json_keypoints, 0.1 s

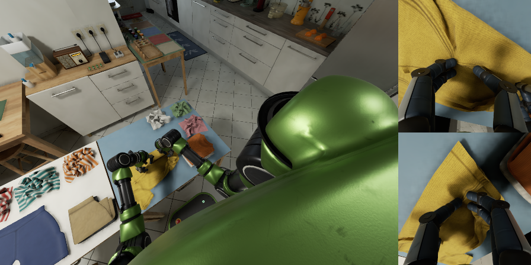R 482 -67 843, 0 0 -100, -74 -67 0, 8, tips 0 -13 145, 12 12 147, -12 12 146. L 480 68 840, 0 -1 -100, 33 -94 1, 30, tips 0 24 146, 12 -23 146, -12 -22 147. Base. Camera 89 -40 1637, 43 -31 -85, -58 -82 0
{"right": {"points": [481.7, -67.2, 962.9, 492.2, -57.6, 842.9, 471.6, -76.3, 842.9], "thumb": [0.0, -13.0, 145.2], "index": [11.5, 11.9, 146.5], "middle": [-11.5, 11.9, 146.4]}, "left": {"points": [479.7, 68.4, 960.4, 488.3, 44.0, 840.6, 471.6, 91.1, 840.2], "thumb": [0.0, 24.4, 145.7], "index": [11.5, -22.8, 146.5], "middle": [-11.5, -22.5, 147.0]}, "base": [0.0, 0.0, 0.000]}

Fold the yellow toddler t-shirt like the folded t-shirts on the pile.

{"right": {"points": [481.5, -67.5, 960.3, 492.1, -57.9, 840.3, 471.3, -76.7, 840.3], "thumb": [0.0, -13.2, 145.3], "index": [11.5, 11.9, 146.2], "middle": [-11.5, 12.2, 146.2]}, "left": {"points": [479.5, 68.0, 955.9, 488.2, 43.6, 836.1, 471.5, 90.8, 835.7], "thumb": [0.0, 24.3, 144.9], "index": [11.5, -23.0, 146.3], "middle": [-11.5, -21.7, 146.9]}, "base": [0.0, 0.1, 0.000]}
